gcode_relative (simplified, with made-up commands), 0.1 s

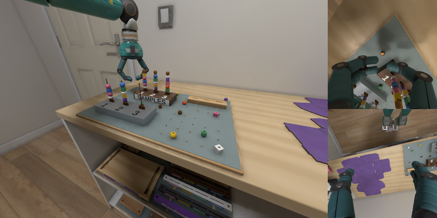R 371 -172 387, 0 0 -100, 0 100 0, 126, tips 0 -75 146, 12 74 147, -12 74 147. L 504 428 69, -4 1 -100, 83 -55 -4, 16, tips 0 17 129, 12 -16 131, -12 -16 131. Base. Head 34 29. Camera 178 51 191, 73 49 -48, 56 -83 0

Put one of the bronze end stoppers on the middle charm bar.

T2 G91 G1 X-0.3 Y-0.2 Z-6.9 A0.0 B0.0 C0.0 S15.9
